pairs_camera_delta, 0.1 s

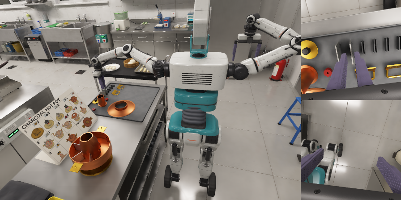R 655 -289 1255, 8 82 57, 97 8 -25, 128. L -415 -116 1591, 8 82 56, 30 -56 77, 18. Base. Camera 859, -8 -82 -57

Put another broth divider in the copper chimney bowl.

R: position x=+0 y=+0 z=+0 | L: position x=+1 y=+16 z=+12 rotation rx=+0.1 ry=+0.0 rz=+0.1
